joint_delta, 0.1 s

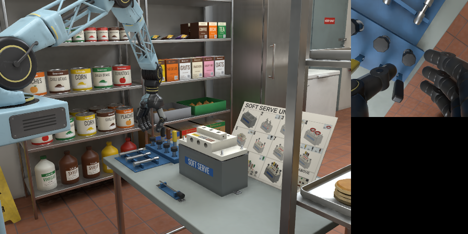R joints -11 58 11 83 -10 40 -82, 787 253 118, -2 5 -100, -29 96 6, 42, tips 0 -34 176, 30 32 178, 0 32 178, -30 31 178. Torso joints 614. Base. Camera -203 -892 527, 69 68 -23, 70 -72 -3

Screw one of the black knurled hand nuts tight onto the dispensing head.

R500508499497499494500501t500500500i500500500m500500500r500501500 B500500500
